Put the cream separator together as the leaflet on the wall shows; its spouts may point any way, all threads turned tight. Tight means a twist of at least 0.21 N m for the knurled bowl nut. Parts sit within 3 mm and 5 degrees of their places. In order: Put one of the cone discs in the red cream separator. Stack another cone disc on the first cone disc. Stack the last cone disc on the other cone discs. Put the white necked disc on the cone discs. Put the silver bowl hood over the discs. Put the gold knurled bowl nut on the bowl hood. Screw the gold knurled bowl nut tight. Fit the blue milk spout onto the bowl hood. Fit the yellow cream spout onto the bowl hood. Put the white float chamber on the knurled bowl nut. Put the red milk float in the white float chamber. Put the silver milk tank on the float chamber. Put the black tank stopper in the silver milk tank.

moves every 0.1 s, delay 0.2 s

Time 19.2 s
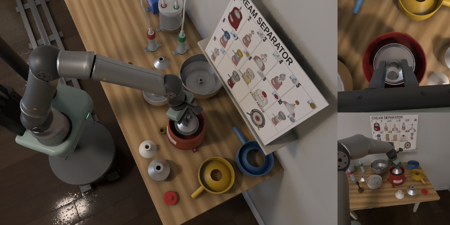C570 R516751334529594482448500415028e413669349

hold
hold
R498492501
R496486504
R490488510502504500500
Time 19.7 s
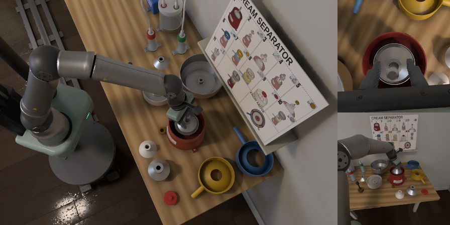C570 R516751334529594482448499415048e413669349

R484495517504509500500
R480497521509520499500
R480499524514532498500
R481500527516538498500
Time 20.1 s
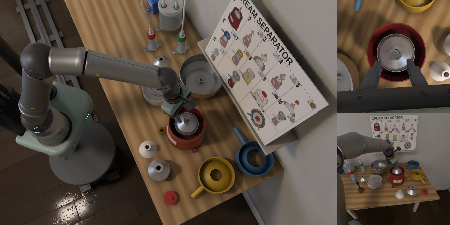C570 R510746339528595484439504421048e408666350

R481500529517540500500
R482501530517540501500
R484502530515540501500e492499509
R485503531515541503500
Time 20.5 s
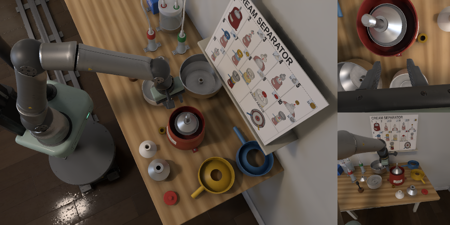C570 R502746351522597493406519471048e402664351

R487503532515542504500
R490504532514543505500
R491506535513543506500
R493507535513543508500
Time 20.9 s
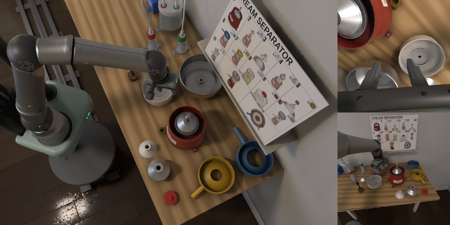C570 R495747365517599503408514537048e399664355

R494507534513543509500
R496509535512543510500e506506517
R498510535511543510500e507508520
R499511534510542511500
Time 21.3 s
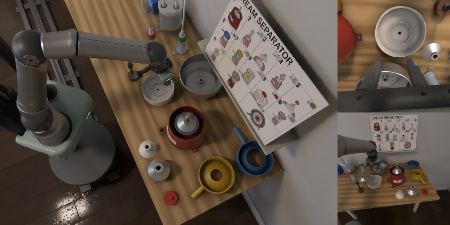C570 R492751381510599514451493587048e401665360

R499511531509541513500
R500513530508541514500
R500514530508540514500
R498515530508539514500
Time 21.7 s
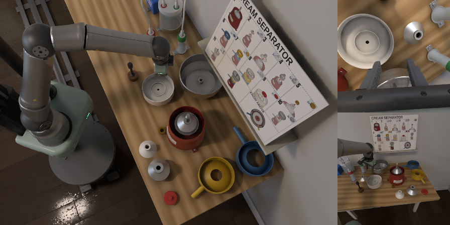C570 R492756396503597523516477596048e404669368

R498516529507538515500e507511519
R496517527506538517500e507513520
R495518526505538518500
R495517521504534516500
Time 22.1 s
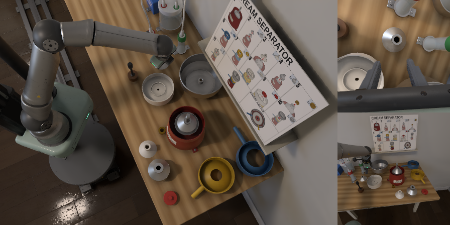C570 R491763409498594533573479565048e408674376

R494516518504528514500
R495513512503519510500
R497510507501510505500
R498506503500504502500
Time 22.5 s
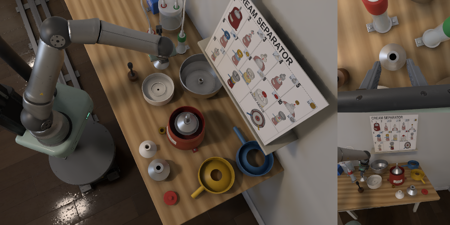C570 R488770418494591541597497523048e410679382

R499502501
hold
hold
R500507502
R500515504
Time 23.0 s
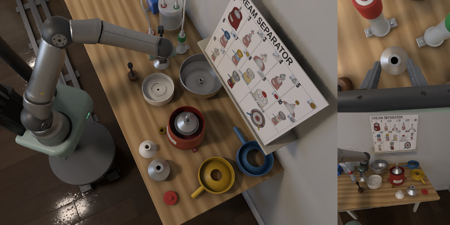C570 R488772419493591541599500517048e411680383

R500519505
R500519505
R500514504501500500500
R500508501
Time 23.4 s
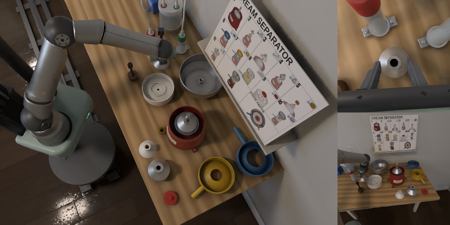C570 R488777420493591541599500517048e413682385

R500504500
hold
hold
R500499500500500500460
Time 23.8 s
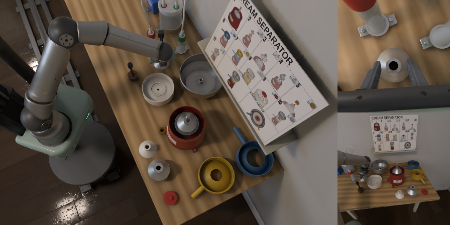C570 R488782422493590542599500517048e414683386

R500499500500500500460
R500500500500500500467
hold
hold
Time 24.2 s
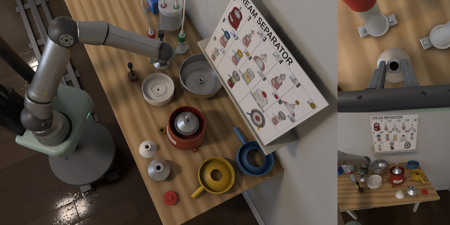C570 R488782422493590542599500517028e414683386

hold
R500492498e496498501
R501483496500501500500
R503475491500504500500
R506470485500507500500
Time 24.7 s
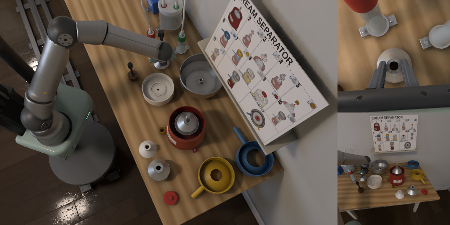C570 R488780421493591542599500517028e414683386

R508464478500510500500
R509460473500512500500
R510459468500513500500
R511461467500513500500e489487485
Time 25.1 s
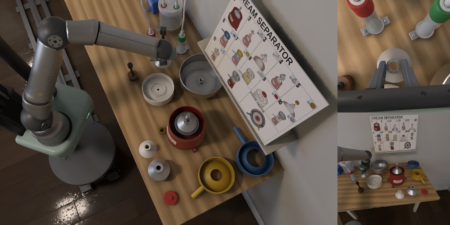C570 R491765413499590543600500504028e409677381

R511462466500513501500e491490487
R512464464500513500500
R513466461500514500500
R513467461500514500500
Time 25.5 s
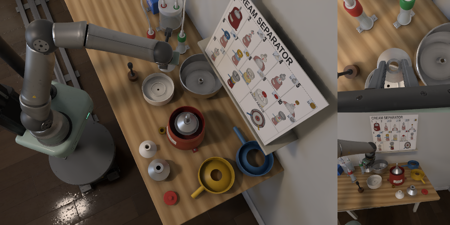C570 R496748398507590542599500484028e405671373

R513469459499513500500
R513471457500513500500
R515475455500513500500
R515477454500513500500
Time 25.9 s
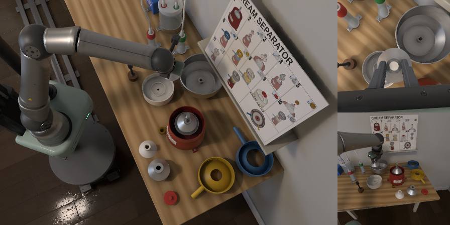C570 R501733380516591539593500464028e403668366

R515481453500514500500e510502494
R515486452500514500500e513504495
R515493452500513500500
R515498452500512500500
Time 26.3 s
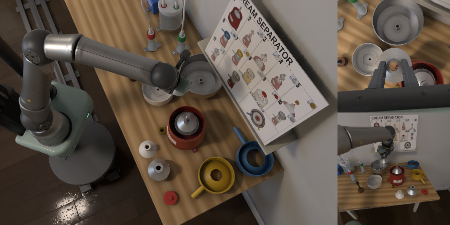C570 R508724359524590536583500445028e406668362

R513504459499511500500
R510509467499509500500
R507510478500506499500
R504509487500503499500
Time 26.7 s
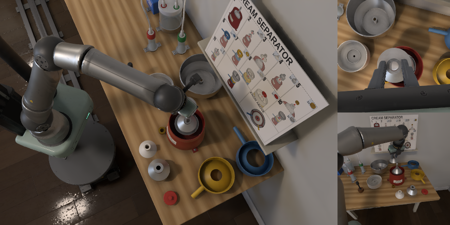C570 R514724340529591530572500431028e413671358

R501505494
R501502498500501500500
hold
R500500501
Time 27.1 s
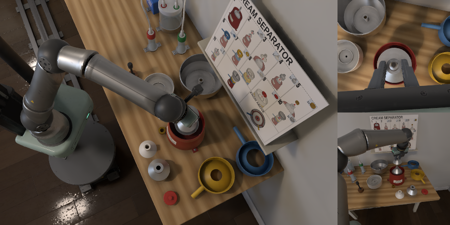C570 R516727334531590529569500428028e416672357

hold
hold
R499506500
R499513501
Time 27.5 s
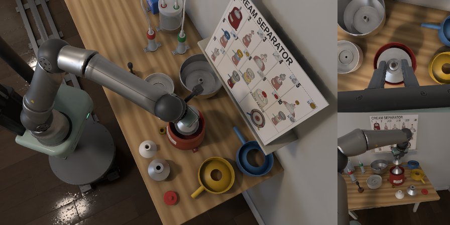C570 R516727335531590529569500427028e416672357

R500517501
R500518500
R500517500e504504505
R500516500499500500500
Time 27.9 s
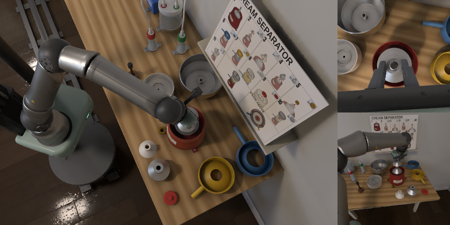C570 R516733335531590529569500427028e416672357

R500519500
R499523500
R500522500
R500517500
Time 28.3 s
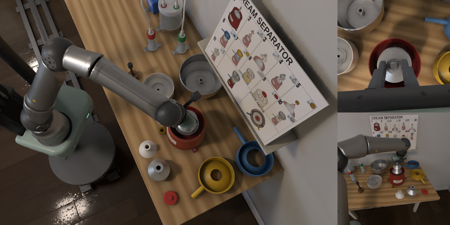C570 R516741335531591528569499427028e418674359

R500511499
R500507500
R500503500
R500501500500500500520
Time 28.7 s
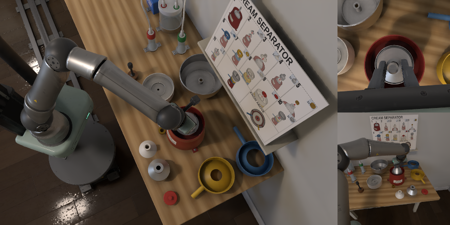C570 R516748335531591528569499427028e420675360

hold
hold
hold
hold
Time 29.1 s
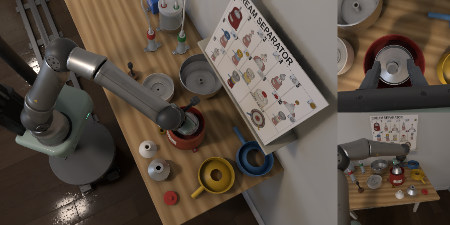C570 R516749335531591528569499427048e420675360

hold
R499492499
R495485497
R486486491
R477491484500502501500
R468494477500504501500
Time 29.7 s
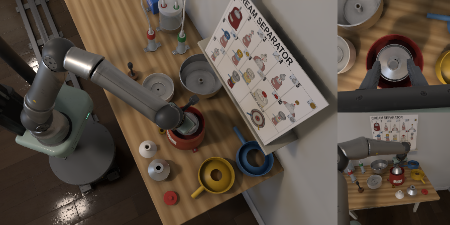C570 R514745334531591528569499427048e418674359

R461497474500506501500e471484492
R457501474499507501500
R456507476499507501500
R457515479499507502500
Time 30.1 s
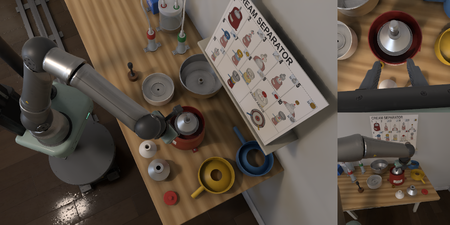C570 R499742323532591526563500422048e408667355

R461524484499507502500
R469535492499507501500
R476542496500507501500
R483542498500506502500e512503506
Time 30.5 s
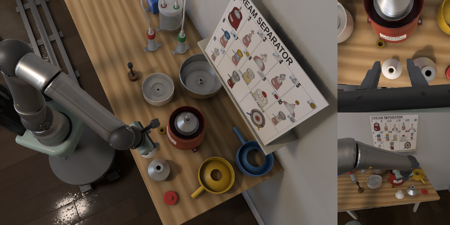C570 R481751315534592521554500416048e393661349

R488536497499505502500e516505508
R493527498499503501500e514505506
R496518498500502500500
R498509499
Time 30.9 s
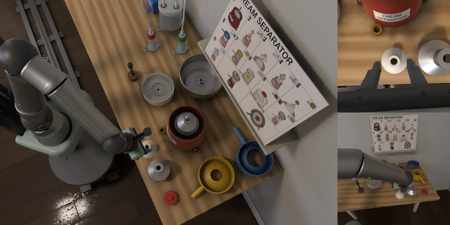C570 R474768314533593518547500412048e396662350

hold
hold
hold
R502507501
R504515502
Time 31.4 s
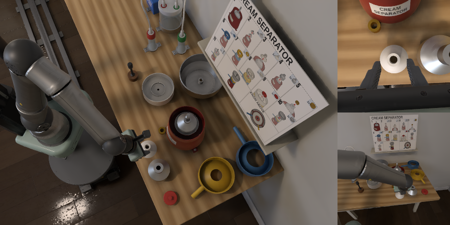C570 R473772314534592518546500411048e399663350

R504519503
R503518502
R503514502
R502509501
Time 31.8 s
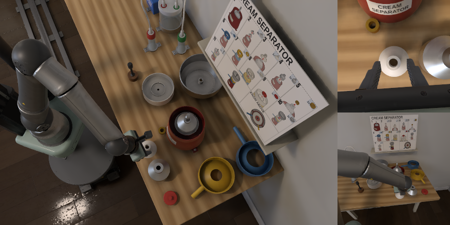C570 R474777314534593518546500411048e404665352

hold
hold
hold
R501500500500500500460
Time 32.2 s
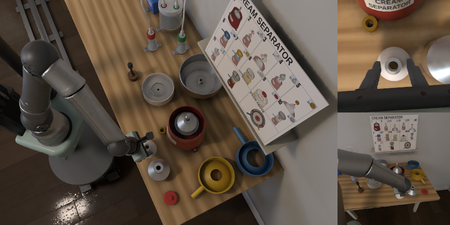C570 R475782315534592518546500411048e408667352

R501500500500500500460
R500500501500500500463
hold
R500500500
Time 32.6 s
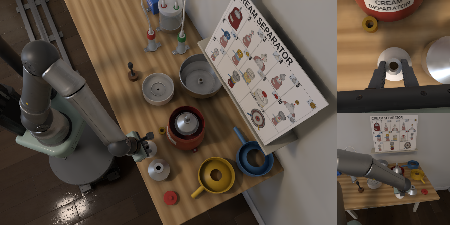C570 R475781315534592518546500411028e408667352

hold
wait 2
R501492500
R502483501
R505471503
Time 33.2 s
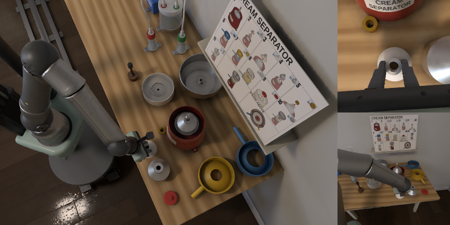C570 R475781315534593518546500411028e408667352

R510462505e478492503
R514456507e479493504
R517454508e482494502
R518453508
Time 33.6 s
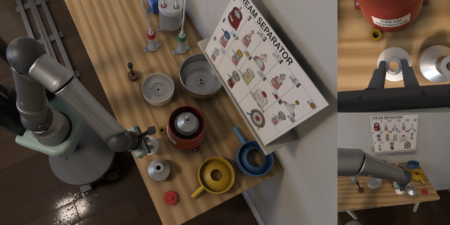C570 R479767317534592518546500411028e400663352

R520454510500499500500
R523454511
R525456512
R527458513
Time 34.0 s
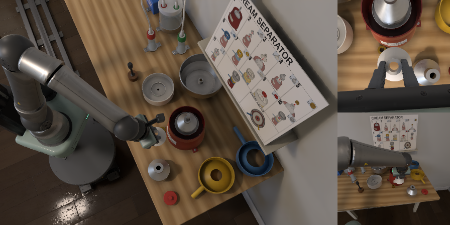C570 R487746321534593518547500412028e394661353

R529461514
R534466517
R537474518500499500500
R536489517
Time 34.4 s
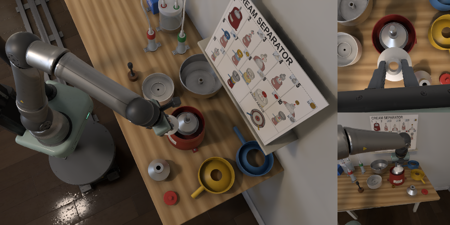C570 R499727327533593518547500412028e398664357

R532502514e529517510
R522510510
R512512505
R504507502
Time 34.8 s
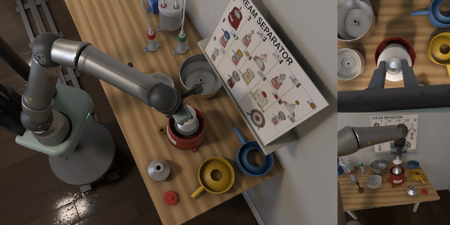C570 R514724334533593518548500412028e412671361

R501503501
hold
hold
R500508500
R499516500
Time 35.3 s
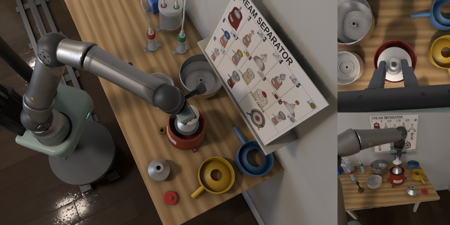C570 R516726335533593518548500412028e415672363

R500519500
R500518500
R500519500
R500520500
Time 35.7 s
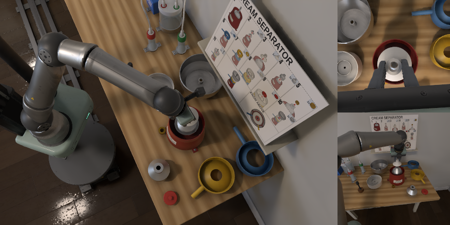C570 R516732335533593518548500412028e415673363

R500521500
R500520500
R500515500
R500509500
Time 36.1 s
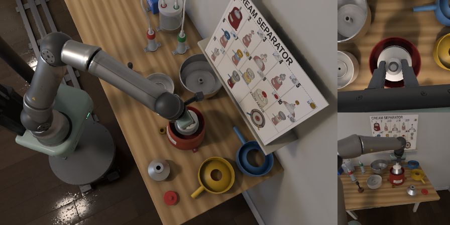C570 R516741335533593518548500412028e416674364

R500504500
R500501500501500500520
hold
R500500500500500500500
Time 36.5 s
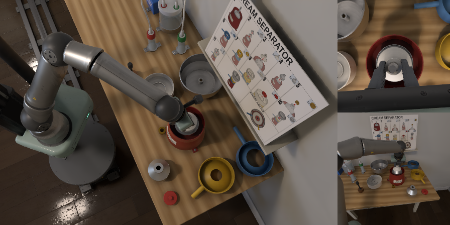C570 R516745335533593518548500412028e417674364

hold
hold
hold
R499492499e499500502
